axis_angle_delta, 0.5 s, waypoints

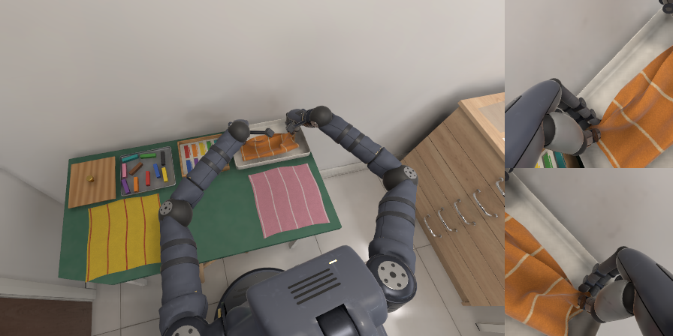R 678 -255 53, 0 0 -100, 98 19 0, 2, tips 15 38 124, 21 54 126, 4 57 125, -13 50 121, -28 52 109. L 684 -53 53, 0 0 -100, -96 26 0, 1, tips 15 -36 125, 22 -52 126, 4 -52 125, -13 -47 122, -28 -50 109. Base. Camera 110 106 924, 45 -16 -88, -28 -96 3

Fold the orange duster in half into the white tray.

right position: -4.4 0.2 5.0; rotation: 0.25 0.85 0.46 0.1; gripper: 0.1; thumb: 0.0 0.1 0.0; index: 0.0 -0.2 -0.1; ring: 0.0 0.1 0.0; little: 0.0 0.0 0.0
left position: -4.3 0.1 4.8; rotation: 0.12 0.92 -0.37 0.1; gripper: 0.0; thumb: 0.0 -0.2 0.0; index: -0.1 0.1 -0.1; middle: 0.0 0.0 -0.1; ring: 0.0 -0.1 0.0; little: 0.0 -0.1 0.0
base: 0.0 0.0 0.0
